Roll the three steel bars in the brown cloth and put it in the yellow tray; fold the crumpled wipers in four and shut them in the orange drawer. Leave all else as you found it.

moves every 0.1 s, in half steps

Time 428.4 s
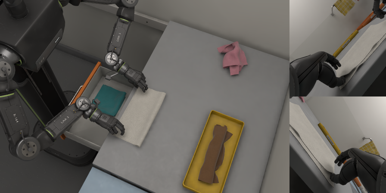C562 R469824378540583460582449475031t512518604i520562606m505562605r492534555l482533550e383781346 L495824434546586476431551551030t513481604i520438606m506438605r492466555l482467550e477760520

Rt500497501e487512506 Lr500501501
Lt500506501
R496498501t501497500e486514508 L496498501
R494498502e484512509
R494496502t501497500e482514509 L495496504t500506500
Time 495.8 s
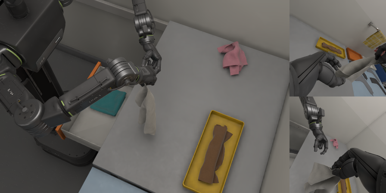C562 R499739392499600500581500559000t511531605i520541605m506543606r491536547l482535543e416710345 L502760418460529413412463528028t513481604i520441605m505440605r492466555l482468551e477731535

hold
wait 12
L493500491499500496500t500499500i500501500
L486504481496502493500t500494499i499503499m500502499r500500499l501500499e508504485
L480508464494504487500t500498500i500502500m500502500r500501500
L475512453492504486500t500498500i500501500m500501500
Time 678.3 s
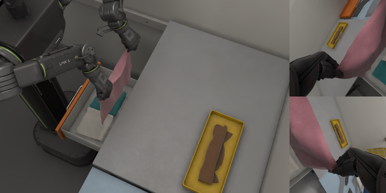C562 R457756387470591471594523473000t513534605i521540605m506542607r491536547l482535543e401677356 L483756443492596525421478558000t513466606i521459605m504461606r491464547l482465543e472690520

R470558513 L471556514505500503500
R481566505 L484566509
R492568500502502499500e532522502 L493566504502502499500
R505560495503502497500e532524502 L505560496501502496500
R520550490503500495500 L520552490500502494500
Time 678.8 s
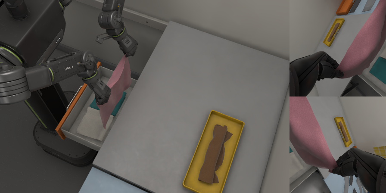C562 R454769388469591473593524472000t513534605i521540605m506542607r491536547l482535543e407680356 L480769445491596528422476558000t513466606i521459605m504461606r491464547l482465543e475694518

R538538481502500493500 L536540481500502492500
R551530475502500491500 L551530475499500490500
R560524471499500490500 L561524473499500488500
R564522469499500490500e523538487 L564520469497500488500
R564520469499500488500e524546481 L565520471495500489500
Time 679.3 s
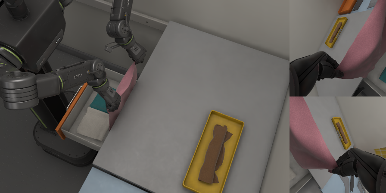C562 R464774384473593474594520473000t513534605i521540605m506542607r491536547l482535543e412686355 L490774441497596527421481558000t513466606i521459605m504461606r491464547l482465543e478698512

R564520469499500488500e523550479 L565520471495500491500
R564520469499500488500e523554477 L567520471495502491500
R566522467499500490500e521556479 L567520471495502491500
R566522467499500490500e522554483 L567522471493500491500
R566524467499500490500 L565524471493500491500
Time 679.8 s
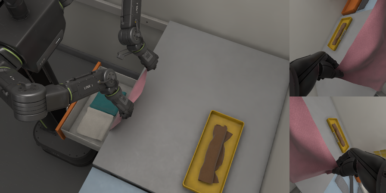C562 R479779377479594473595513472000t513534605i521540605m506542607r491536547l482535543e416696351 L504779434502597524420487559000t513466606i521459605m504461606r491464547l482465543e481702507

R564526469499500490500e522552490 L565526471493500491500
R563528472499500490500e524560491 L563528472493500491500
R561530473499500490500 L563530472e518546474
R562532470499500490500 L563532472494500493500e518556476
R562532470499500490500 L563532472496500493500e517556472
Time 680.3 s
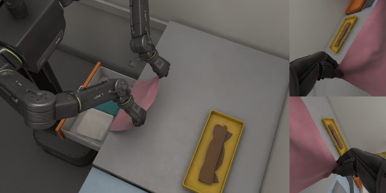C562 R492785372485595473596508472000t513534605i521540605m506542607r491536547l482535543e420706350 L517785428506598521420492559000t513466606i521459605m504461606r491464547l482465543e484709502

R562532470e527554507 L563534472494500493500e514548467
R563532472498500492500e524560506 L563532472496500493500
R560534471498500492500 L563532472494500493500
R560534471499500490500 L560532471496500493500
R558532471 L561530473494500493500
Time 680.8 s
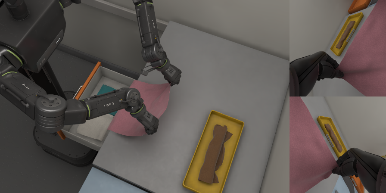C562 R503792366488595472596504472000t513534605i521540605m506542607r491536547l482535543e425716352 L529791423509598519419496559000t513466606i521459605m504461605r491464547l482465543e486717496

R552526477500500492500 L552526477496500493500
R541520482 L541520482
R524512489 L524512489496500495500
R511504495499500496500
R501500498
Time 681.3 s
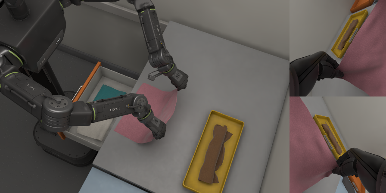C562 R511796363491596472596501472000t513534605i521540605m506542607r491536547l482535543e428721354 L537796419512598517419500559000t513466606i521459605m504461605r491464547l482465543e487722491

hold
hold
hold
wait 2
Re501522496
R499498502e489548482
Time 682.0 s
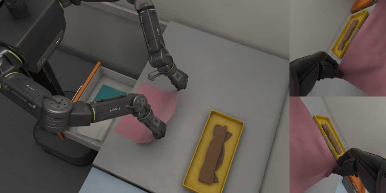C562 R511796363492596472596500472000t513534605i521540605m506542607r491536547l482535543e428722354 L537796419513598516419501559000t513466606i521459605m504461605r491464547l482465543e487722491

Re485574477 Le501506496
Re483594478
Re481598483 Le500500494
Re479604491
Re482602501
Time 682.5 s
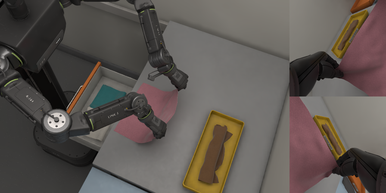C562 R512796363492596472596500472000t513534605i521540605m506542607r491536547l482535543e425738350 L537796419513598516419501559000t513466606i521459605m504461605r491464547l482465543e487722491

Re482602511
Re485600521
Re488598532
Re491596542
R488504503499500496500 L491502505499500498500
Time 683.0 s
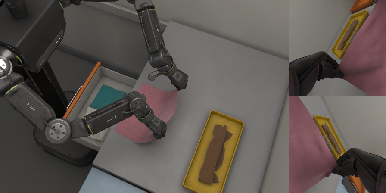C562 R511796363492596472596500472000t513534605i521540605m506542607r491536547l482535543e422757353 L537796419513598516419501559000t513466606i521459605m504461605r491464547l482465543e487721491

R477508508498498494500 L482506511497502497500
R463510517499496488500e465528481 L468510519493502491500
R449514525500494484500e454516463 L455514525492504488500
R438518532501492481500e447516459 L447518532490504486500
R433522535501492481500e442522462 L443522533489504484500
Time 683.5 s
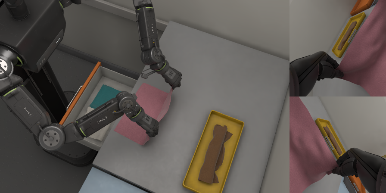C562 R504798367502596472596491475000t513534605i521540605m506542607r491536547l482535543e415764350 L531798423519597512421508560000t513466606i521459605m504461605r491464547l482465543e487722497

R434526537501492481500 L443524533487504485500
R433526535501492481500 L443526533487504485500
R435530535500494479500 L443528533487504485500
R437532534500496479500 L441532533485502483500e496540545
R437536534498500478500 L442534531485502483500
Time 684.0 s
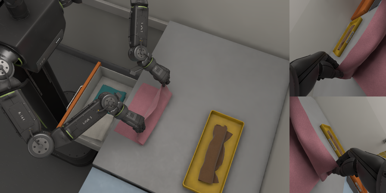C562 R492804373516595472595478479000t513534605i521540605m506542607r491536547l482535543e403770345 L520804429530595503424522561000t513467606i521459605m504462605r491464547l482465543e487728507

R438538532498502478500 L442538531485502483500
R438538530498502478500 L442540531485502483500
R440540529498502478500 L444540530486502481500
R445536528497500480500 L450536529487502485500
R453534524498500484500 L455534523490502486500t500485495e485556529
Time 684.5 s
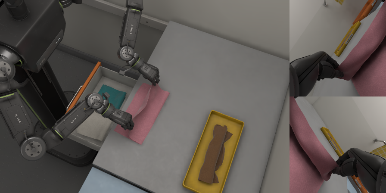C562 R481811379529591470591464479000t513534605i521540605m506542607r491536547l482535543e392778345 L510811435541591494428536559000t513467606i521459605m504462605r491464547l482465543e485738514

R460530520499500488500 L462532521491502490500e484552525
R463530517499500490500 L468530517493500491500
R467530516499500490500 L471530516494500493500e485544521
R468530513499500490500 L471528514494500493500e483546521
R468530513500500492500 L471530514494502493500e481548520
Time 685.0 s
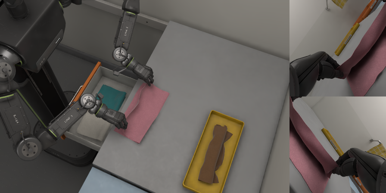C562 R475817382536588469588457479000t513534605i521540605m506542607r491536547l482535543e385782347 L504817438546588490430543557000t513467606i521459605m504462605r491464547l482465543e482747519

R469530515500500492500e467524516 L471528514494502493500e481546520
R473526514500500492500e469524517 L473526516494502493500e480540518
R476522511 L479520512e482534516
R483514507499500496500 L486514508497500497500
hold
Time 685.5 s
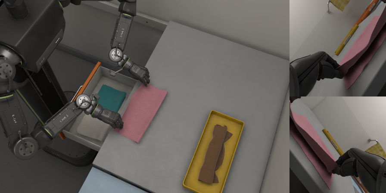C562 R471822384539586469586453479000t513534605i521540605m506542607r491536547l482535543e380786349 L500822440548586487432547557000t513467606i521459605m504462605r491464547l482465543e478755522

hold
hold
hold
R500502500 L496502501
R500504500 L496506501
R502508499 L498508501499498498500
